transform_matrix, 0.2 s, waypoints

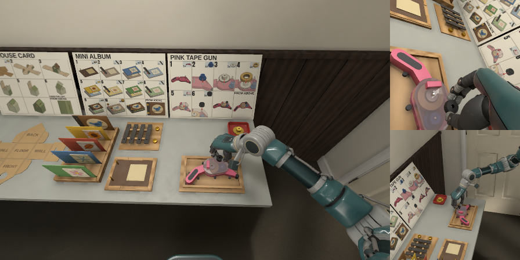R 481 -100 56, -1 0 -100, 64 77 0, 17, tips 13 29 124, 24 61 125, 7 62 125, -10 43 56, -22 41 51. Base. Head 0 52. Camera 128 -4 685, 61 0 -79, 0 -100 0
matrix: -0.768 0.641 -0.006 0.481 0.641 0.768 0.001 -0.100 0.005 -0.003 -1.000 0.056; gripper: 0.017; thumb: 0.013 0.029 0.124; index: 0.024 0.061 0.125; middle: 0.007 0.062 0.125; ring: -0.010 0.043 0.056; little: -0.022 0.041 0.051
base: 0.000 0.000 0.000
head: 0.000 0.906

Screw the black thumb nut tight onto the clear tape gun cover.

matrix: -0.424 0.906 -0.008 0.480 0.906 0.424 0.000 -0.099 0.003 -0.007 -1.000 0.055; gripper: 0.002; thumb: 0.018 0.055 0.115; index: 0.021 0.048 0.120; middle: 0.006 0.049 0.120; ring: -0.011 0.043 0.056
